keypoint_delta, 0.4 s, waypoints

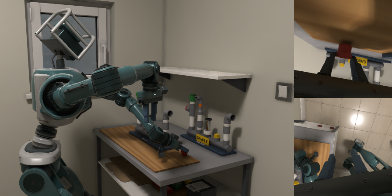R 15 277 1122, 0 100 0, -62 0 -78, 39. L 203 516 1418, 74 53 42, -49 -1 87, 37. Base. Camera 568, 0 17 99, 100 -1 0

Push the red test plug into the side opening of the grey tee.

R500500500 L499341507496511490490507509 B500500500
